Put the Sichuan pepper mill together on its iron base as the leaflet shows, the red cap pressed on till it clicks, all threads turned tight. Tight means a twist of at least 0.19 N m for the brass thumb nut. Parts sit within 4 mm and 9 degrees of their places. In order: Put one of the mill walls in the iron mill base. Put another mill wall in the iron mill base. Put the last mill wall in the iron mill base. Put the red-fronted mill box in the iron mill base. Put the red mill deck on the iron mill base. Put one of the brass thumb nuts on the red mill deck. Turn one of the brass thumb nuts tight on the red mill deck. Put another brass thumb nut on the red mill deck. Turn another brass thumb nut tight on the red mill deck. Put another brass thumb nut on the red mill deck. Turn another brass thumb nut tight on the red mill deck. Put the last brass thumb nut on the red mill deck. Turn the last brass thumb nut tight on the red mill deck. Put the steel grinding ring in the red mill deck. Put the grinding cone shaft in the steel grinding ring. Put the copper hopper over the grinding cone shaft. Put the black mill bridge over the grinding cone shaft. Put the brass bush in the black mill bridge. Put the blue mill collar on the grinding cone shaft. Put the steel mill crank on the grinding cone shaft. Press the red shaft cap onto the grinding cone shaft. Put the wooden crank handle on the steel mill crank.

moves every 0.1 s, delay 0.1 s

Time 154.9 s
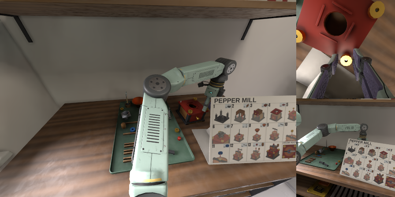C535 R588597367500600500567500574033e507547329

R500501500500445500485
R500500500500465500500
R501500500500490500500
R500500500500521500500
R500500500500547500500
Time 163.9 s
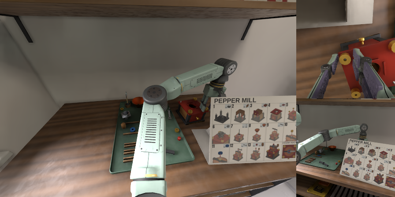C535 R589597367500600501400500504033e508560334

R499477500499499500507
R490477502498491500500
R478485504497481500500
R462494506496472499500
R449500504495465499500
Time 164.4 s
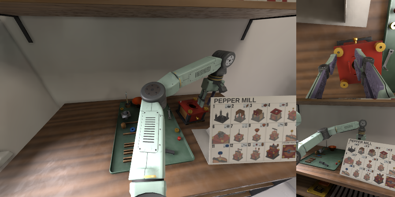C535 R582589368500600498401500484040e506556332

R442504496494461498500e438498494
R442506486494459497500e429493485
R447506474495460496500
R455507466495461496500
R469514468496467496500e447508479
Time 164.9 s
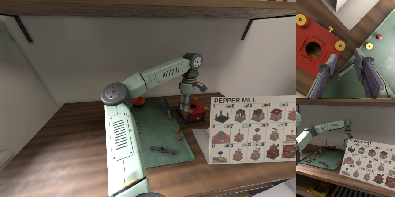C535 R553591361511599493437501422040e473554327

R480523474497471496500e458515483
R486535475497469495500e461517482
R488540475498468495500e464515480
R490535479498473496500e470511481
R493524485499481497500
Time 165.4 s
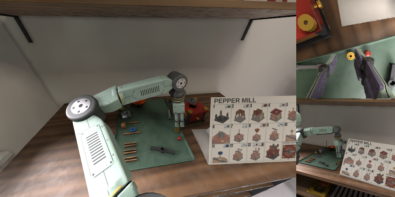C535 R543607347522598499492501400040e448560316

R497513492499490498500
hold
R500500500
R500500500500500500500
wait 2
R499507501
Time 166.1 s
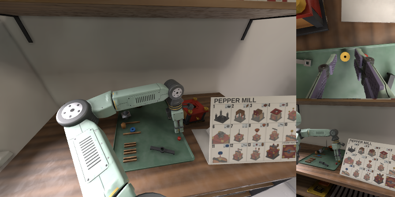C535 R542612344524597501505500400040e443562312

R499514501
R500515501
R500511500
hold
R499502500
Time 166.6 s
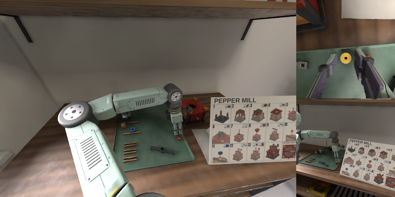C535 R542617344524597501505500400040e442565312

hold
R500500500
R500500500500500500478
hold
R500500500
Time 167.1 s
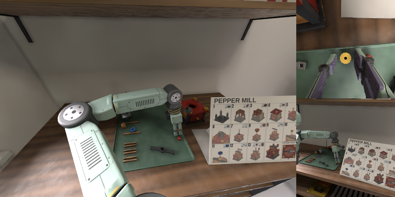C535 R541618344524597501505500400037e442565312

hold
hold
hold
hold
hold
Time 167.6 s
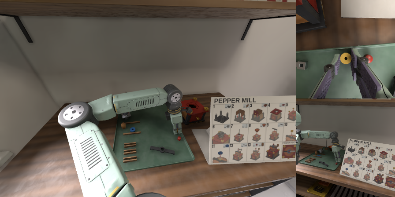C535 R542618344524597501505500400023e442565312

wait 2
R500491500
R501482501500497500500
R502473505500481501500
R504467510500463500500
R507465515500454500500e512472499
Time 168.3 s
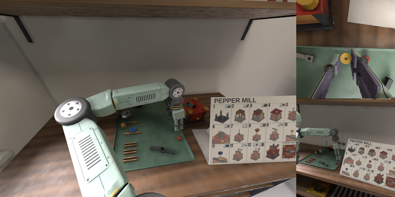C535 R542609346523597506524500403023e443560311

R508466518500452500500e520488511
R510468522500450500500e526495518
R511472525501451500500e531495520
R513480529501451500500e537490519
R515488533501450500500e542486518
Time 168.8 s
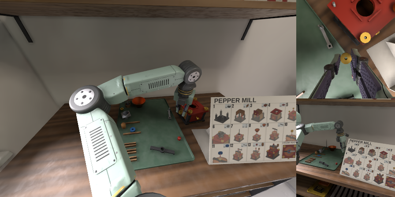C535 R547592357510597522591500459023e454551317

R516495535500450500500e545494520
R517499536501450500500e549496519
R517503537501450500500e551494515
R516503535501451500500e550495511
R514503530501458500500
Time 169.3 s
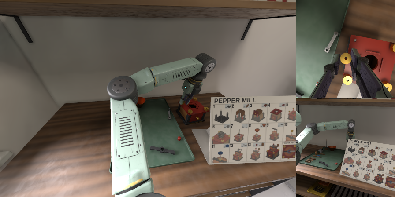C535 R556591376488597520587500550023e479547326

R510503523501468501500
R505502514501481501500
R502501505
hold
hold
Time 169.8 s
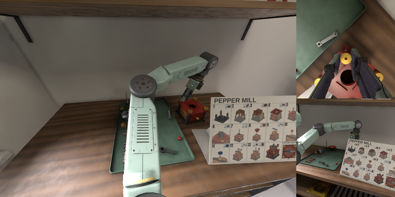C535 R560591384480597515560500580023e496547329

hold
R498501501
R496500503
R496500504
R496500503
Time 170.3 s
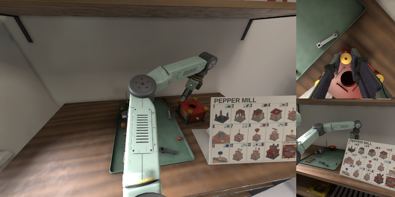C535 R559591385480597515561500579023e495547329

R496500503
R496500503
R497501502
R498503501
R499504501
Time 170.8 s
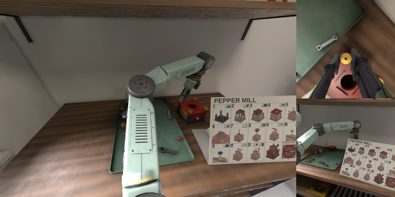C535 R557592387480597515561500579023e494548329

R500505501
R500505500
R500505500
R500505500
R500504500
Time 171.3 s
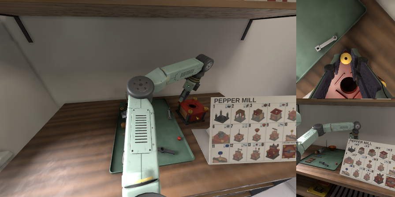C535 R557594387480597515561500579023e494549330

R500503500
hold
R500501500
R500500500
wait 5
R500500500500499499517
hold
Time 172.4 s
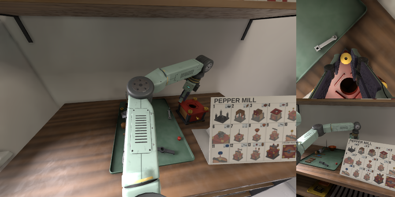C535 R557595387480597515561500579023e493549330

R500500500500499500500
R500500500500499499500
R499501501496499495500
R498502502492500490500
R498502502490501487500
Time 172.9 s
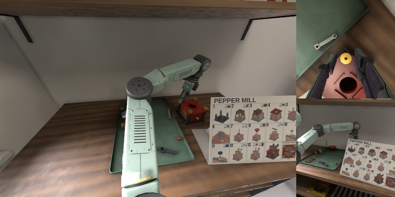C535 R557595387486598510559500581040e492550330

R498502501491502488500
R500501501495502492500
R500501501498501497478
hold
R500500499500505500500
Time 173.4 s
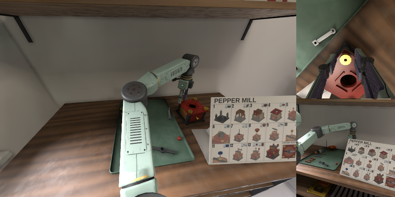C535 R556596388500600500561500579038e488555331

R500500500500525500500
R500500500500546500500
R500500500500556500500
R500500500500557500500
R500500500500557500500
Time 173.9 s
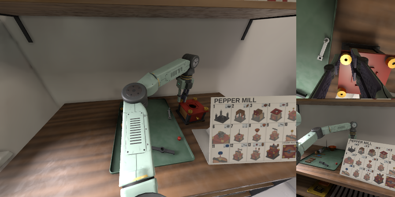C535 R556596387500600500597500523023e488556332

R500500500500558500500
R500500500500558500500
R500500500500558500500
R500500499500557500500
R500500499500557500500e499497499
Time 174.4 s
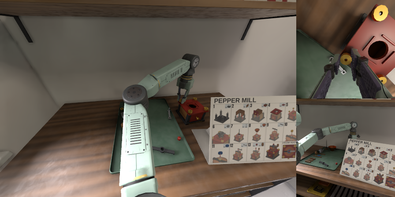C535 R556596388500600500567500426023e489559333

R499500499500558500500
R499500500500558500500
R499500500500557500500
R499500500500558500500
R499500500500558500500
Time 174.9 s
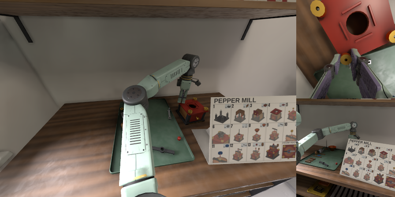C535 R556596388500600500465500406023e488559333

R499500500500556500500e499494498
R499500500500556500500
R498500500500558500500
R498500500501557500500
R499500501501556500500
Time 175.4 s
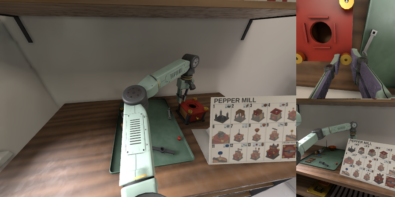C535 R556596387500600500401500486023e488559333

R499500501500558500500
R499500501500554500500
R499500501501533500500
R499500501501512500500
hold
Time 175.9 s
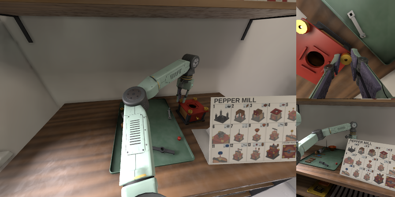C535 R556596387500600500423500564023e489561333

hold
R499500501500496500510
R499500501500489500500
R499500501500470501500
R500500500500452501500
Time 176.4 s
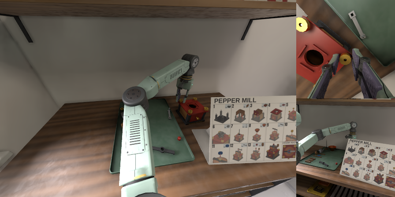C535 R556596387500600500416501554033e488561333

R501500500500444500500
R500500500500442500500
R500500500500442500500
R500500500501441500500
R500500500500442500500
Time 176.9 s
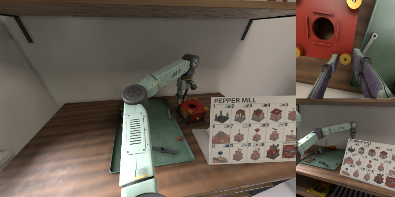C535 R556596387500600500411500453033e488559333

R500500500500442500500
R500500500500442500500
R500500500500442500500
R500500500500442500500
R500500500500442500500
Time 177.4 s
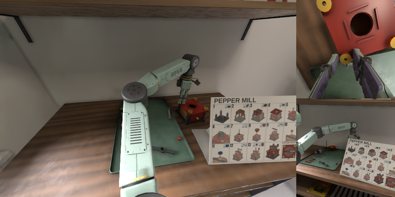C535 R556596388500600500500500400033e488556332

R500500500500442500500
R500499500500442500500
R500499500500441500500
R500500500501442500500
R500500500501442500500
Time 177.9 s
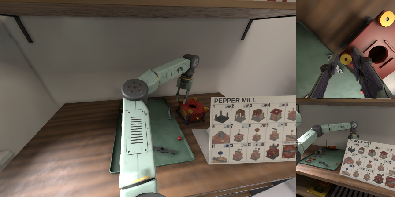C535 R556596388500600500589500454033e488552330

R500500500500441500500
R500500500500442499500
R500500500500441500500
R500500500500442500500e501499500
R501500500500442500500
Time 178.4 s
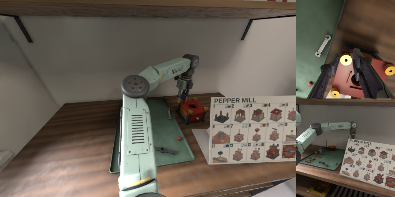C535 R556596388500600500582500558033e489547328

R500501500500441500500e500500500
R500499500500443500500e499503501
R500500500500442500500
R500500500500445500485
R500500500500465500500
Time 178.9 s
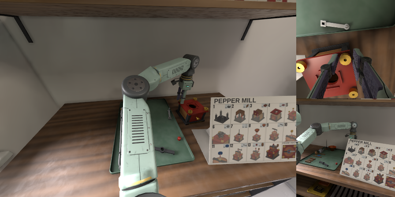C535 R556597388500600500487500599033e489548328

R500500500500490499500
R500500500500519499500
R499500501500543500500
R499500501500554500500
R499500501500557500500
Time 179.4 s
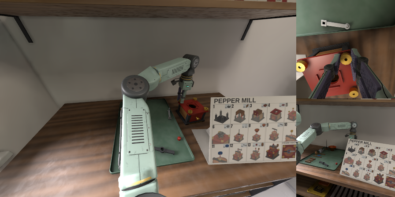C535 R556597387500600500507500600023e488547328

R500500501500556500500
R500500501501554500500
R500500501501555500500
R500500501500555500500
R500500501500555500500
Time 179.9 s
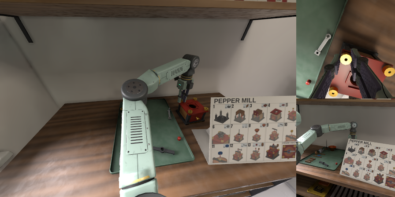C535 R556597387500600500590500544023e488552330

R500500501500556500500
R500500501500555500500
R500500500500555500500
R500500500500556500500
R500500500500554500500
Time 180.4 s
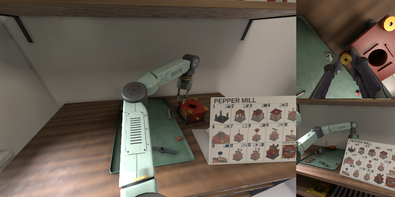C535 R556597387500600500583500444023e488555331

R500500500500554500500
R500500500500555500500
R500500500500555500500
R499500500500555500500
R499500500500554500500
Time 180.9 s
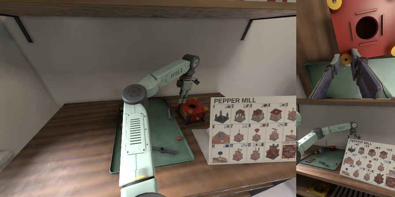C535 R556597388500600500495500400023e488558332

R499500500500555500500
R499500500500555500500
R499500500500554500500e500496499
R499500500500554500500
R499500500500556500500
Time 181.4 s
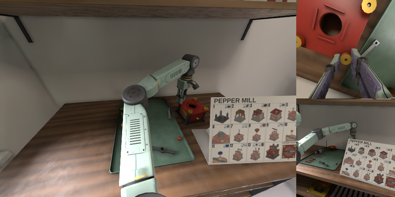C535 R556597388500600500412500453023e488559333

R499500500500555500500
R499500500500554500500
R499500500500556500500
R499500500500551500500
R499500501500533500500
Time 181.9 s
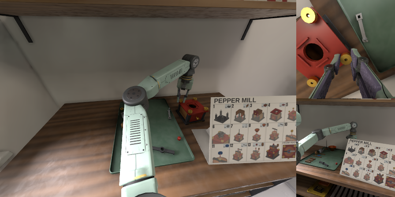C535 R556597387500600500414500551023e488561333

R499500501500511500500
hold
hold
R499500501500496500510
R499500501500490500500
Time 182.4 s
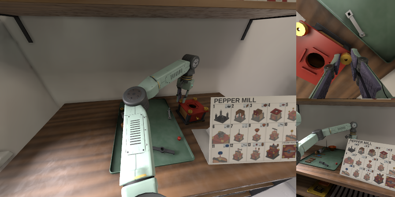C535 R556597387500600500425500566023e489561333

R499500501500471500500
R500500500500452500500
R500500500500444500500
R500500500500442500500
R500500500500442500500
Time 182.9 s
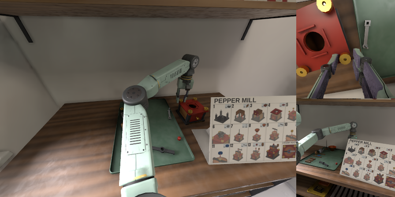C535 R556597388500600500400500499033e488560333

R500500500500442500500
R500499500500442500500
R500500500500442500500
R500500500500442500500
R500500500500442500500
